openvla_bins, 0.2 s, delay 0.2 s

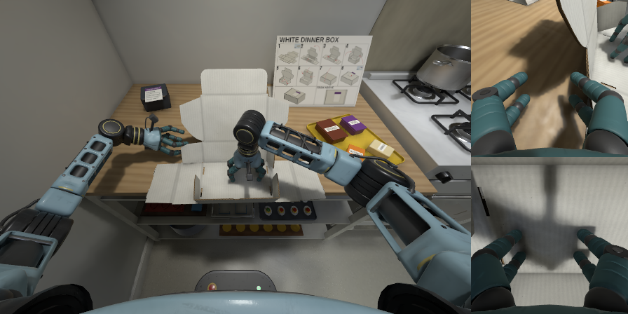R 36 61 606, 0 61 79, -100 3 -2, 75, tips 19 -45 131, 19 46 131, -19 45 131, -19 -45 131. L -207 -60 665, 82 7 57, 39 67 -64, 58, tips 19 36 131, 19 -38 131, -19 -38 131, -19 38 131. Base. Head 0 52. Camera 1372, 0 -61 -79

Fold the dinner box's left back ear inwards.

128 128 128 128 128 128 174 128 128 128 128 128 128 128 128 128 128 128 128 144 134 122 131 147 127 169 127 132 128 128 126 128 128 126 128 128 130 128 128 128 128 128 128
